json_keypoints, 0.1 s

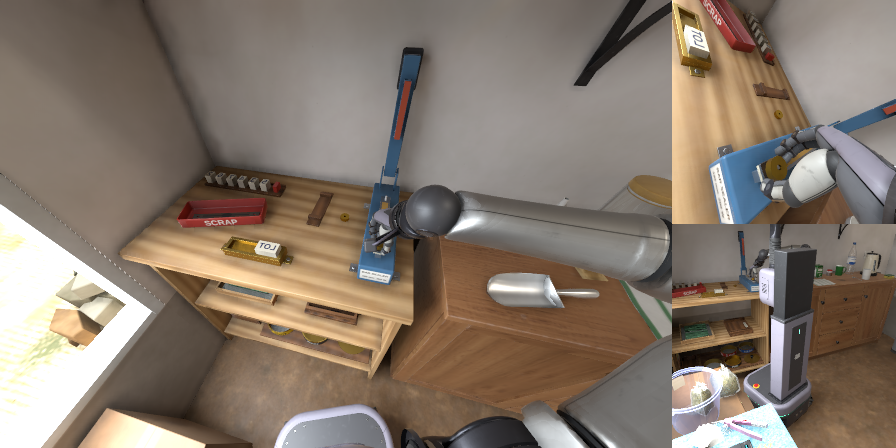R 430 -146 897, -2 0 -100, 99 11 -2, 32, tips 13 17 104, 20 62 105, 5 62 105, -8 34 55. Base. Head -7 46. Camera 130 -12 1281, 69 -8 -72, -12 -99 0
{"arm": {"points": [432.3, -146.7, 1017.0, 404.6, -149.1, 897.4, 456.4, -143.5, 896.6], "thumb": [12.5, 17.0, 104.1], "index": [20.1, 61.7, 105.0], "middle": [4.8, 61.7, 105.1], "ring": [-8.2, 33.7, 55.5]}, "base": [0.0, 0.0, 0.000], "head": [-0.122, 0.800]}

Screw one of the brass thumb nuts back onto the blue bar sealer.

{"arm": {"points": [432.1, -147.2, 1017.5, 411.3, -163.9, 897.7, 451.2, -130.4, 897.4], "thumb": [12.7, 16.9, 104.1], "index": [20.1, 61.8, 104.9], "middle": [4.8, 60.9, 105.1], "ring": [-8.1, 33.6, 55.4]}, "base": [-0.1, 0.0, 0.000], "head": [-0.124, 0.799]}
